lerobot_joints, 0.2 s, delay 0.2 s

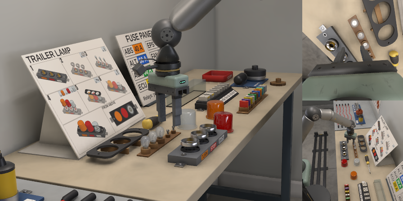R joints 65 37 2 95 -1 48 -38, 284 -495 83, 0 0 -100, -42 -91 0, 48. Torso joints 488. Camera 1404 18 425, -87 -44 -23, -44 90 -4
{"j1.pos": 64.9, "j2.pos": 37.2, "j3.pos": 1.5, "j4.pos": 94.6, "j5.pos": -1.2, "j6.pos": 48.5, "j7.pos": -37.9, "grip.pos": 44, "t1.pos": 488.4}

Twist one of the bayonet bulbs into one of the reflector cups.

{"j1.pos": 59.7, "j2.pos": 44.8, "j3.pos": -1.7, "j4.pos": 80.0, "j5.pos": 1.6, "j6.pos": 55.2, "j7.pos": -23.6, "grip.pos": 44, "t1.pos": 488.4}
